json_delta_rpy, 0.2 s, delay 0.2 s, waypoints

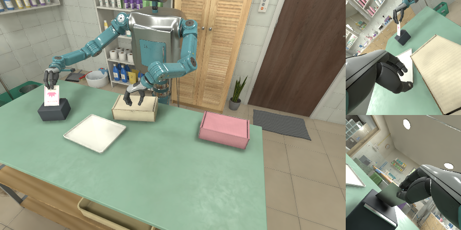R 687 -373 931, 66 34 -67, 59 31 74, 0, tips 15 40 123, 21 51 125, 4 53 124. L 638 123 923, 3 -8 -100, -34 94 -8, 29, tips 15 -25 124, 21 -69 125, 4 -68 125. Base. Camera 1296 546 1465, -74 -24 -63, -33 94 3

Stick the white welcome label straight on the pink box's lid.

{"right": {"position": {"x": 3.5, "y": 1.1, "z": 31.6}, "rotation": {"roll": -0.1, "pitch": 0.3, "yaw": 0.0}, "grip": 0.01, "thumb": {"thumb_x": 0.9, "thumb_y": 7.2, "thumb_z": -2.4}, "index": {"index_x": 0.0, "index_y": -4.7, "index_z": -1.9}, "middle": {"middle_x": 0.3, "middle_y": -1.9, "middle_z": -0.8}}, "left": {"position": {"x": 0.2, "y": -0.4, "z": -0.7}, "grip": 0.29, "thumb": {"thumb_x": 0.2, "thumb_y": 0.1, "thumb_z": 0.0}, "index": {"index_x": -0.1, "index_y": 0.5, "index_z": 0.0}, "middle": {"middle_x": 0.0, "middle_y": -0.6, "middle_z": 0.3}}, "base": {"forward": -0.3, "left": -0.5, "turn_left": 0.0}}
